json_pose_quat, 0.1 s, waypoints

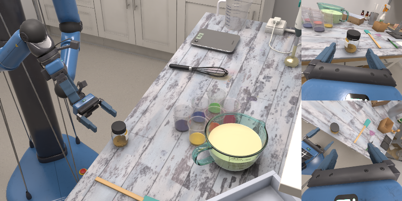R 538 168 288, 38 32 -87, 92 -6 39, 94. L 459 260 67, 84 50 -21, 51 -86 0, 94. Camera 1477 126 1020, -72 23 -65, 33 94 -4
{"right": {"position": [0.538, 0.168, 0.288], "rotation": [0.024, 0.680, 0.686, 0.258], "gripper": 0.094}, "left": {"position": [0.459, 0.260, 0.067], "rotation": [0.167, -0.751, -0.206, -0.605], "gripper": 0.094}}

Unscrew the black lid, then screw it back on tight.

{"right": {"position": [0.539, 0.169, 0.288], "rotation": [0.025, 0.679, 0.687, 0.256]}, "left": {"position": [0.497, 0.280, 0.050]}}
